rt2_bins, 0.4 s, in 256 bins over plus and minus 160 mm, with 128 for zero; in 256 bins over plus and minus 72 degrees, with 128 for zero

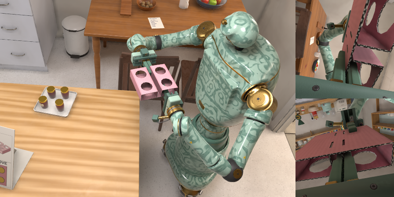R 466 -54 395, 1 100 1, -100 1 -1, 2. L 441 36 377, -1 -100 -2, 1 -2 100, 2. Base. Camera 860 709 1225, -30 -57 -76, -93 34 11

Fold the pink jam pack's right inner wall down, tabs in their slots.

0 126 129 128 128 128 128 255 128 128 128 128 128 128 255 128 128 128
